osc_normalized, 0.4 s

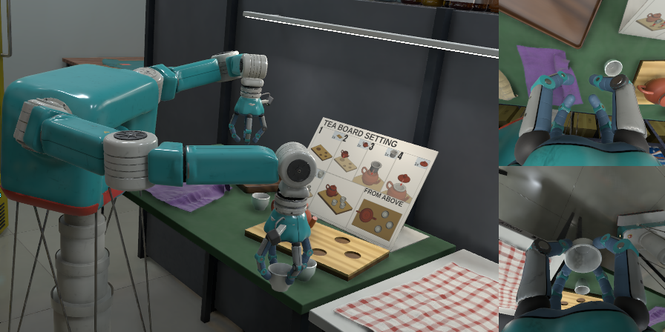R 607 -363 111, 0 1 -100, -61 79 1, 45, tips 0 -27 123, 30 0 123, 0 31 123, -29 0 123. L 378 278 184, -1 0 -100, 96 28 -1, 34, tips 0 24 123, 24 0 123, 0 -24 123, -24 0 123. Base. Camera 730 -1357 628, -19 93 -30, 97 23 9

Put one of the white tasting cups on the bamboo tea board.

[-0.003, 0.008, 0.005, 0.000, 0.000, 0.000, 0.52, 0.000, 0.000, 0.000, 0.000, 0.000, 0.000, 0.006, -0.006, -0.006, 0.000, 0.000, 0.000, -0.009, 0.004, 0.003, 0.000, 0.000, 0.000, 0.46, 0.000, 0.000, 0.000, 0.000, 0.000, 0.000, 0.000, 0.000, 0.000, 0.000, 0.000, 0.000, -0.022, -0.034, 0.157]
